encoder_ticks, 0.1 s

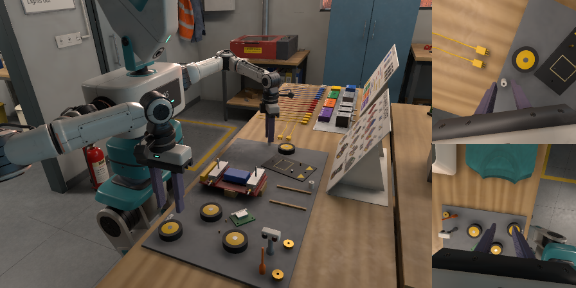R joints 128 70 -111 126 -71 95 -35, 340 -295 177, 0 0 -100, -100 0 0, 45. L joints 104 80 -110 111 90 -83 -119, 390 407 49, 0 0 -100, 50 -87 0, 40. Torso joints 370. Base. Camera 732 -789 658, -41 79 -46, 90 43 -5
3505,2845,784,3484,1237,3128,1648,45,3229,2953,793,3310,3071,1107,691,40,370,0,0,2048

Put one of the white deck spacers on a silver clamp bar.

3505,2845,784,3484,1237,3128,1648,45,3209,2950,785,3308,3058,1132,693,40,370,0,0,2048
